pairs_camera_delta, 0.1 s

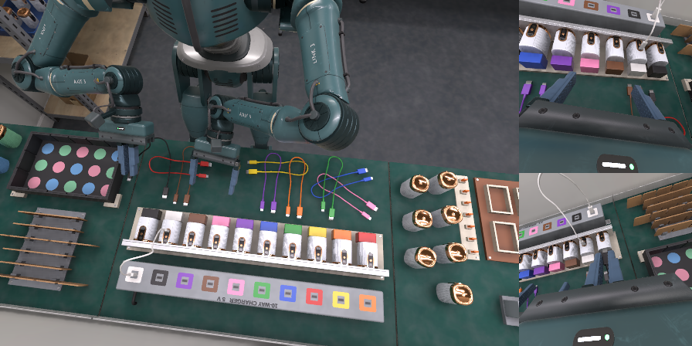R -317 -8 685, -10 93 34, -99 -13 7, 11. L -129 32 763, -20 93 32, -97 -24 10, 100. Base. Camera 825, -1 -34 -94

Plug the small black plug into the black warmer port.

R: position x=+1 y=-5 z=-63 rotation rx=+0.0 ry=+0.5 rz=+1.4 grip=-11 | L: position x=+0 y=-7 z=+0 rotation rx=+0.0 ry=+1.0 rz=+2.8 | base forward=+0 left=+0 turn_left=+0.0
